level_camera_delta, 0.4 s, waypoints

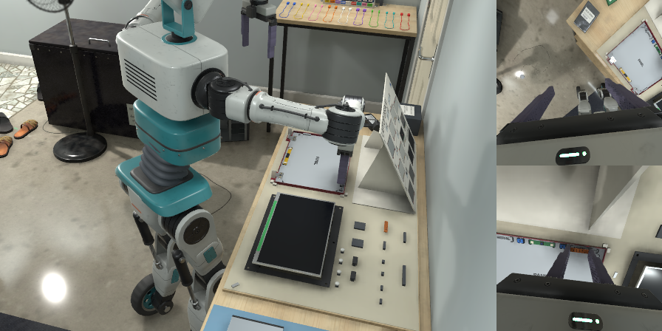R 322 962 1310, 0 100 0, -26 0 -96, 45. L 45 690 1710, 0 100 0, 64 0 -76, 128. Base. Camera 1003, 1 58 82, 100 -1 0

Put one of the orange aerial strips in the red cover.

R500509500500499501496 L500500500 B500500500
